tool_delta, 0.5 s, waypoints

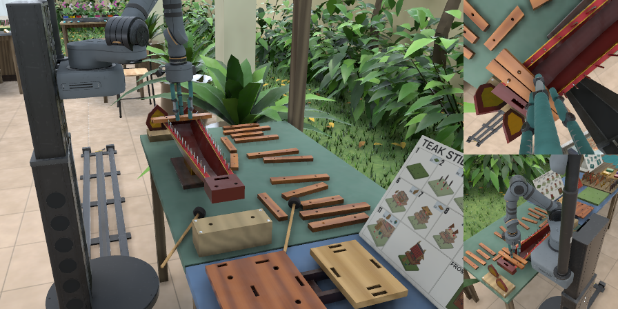R -188 467 1550, 4 100 1, 30 0 -95, 41. Base. Camera 614, 0 38 93, 100 0 0

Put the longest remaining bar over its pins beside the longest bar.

R500500503500500500489 B500500500
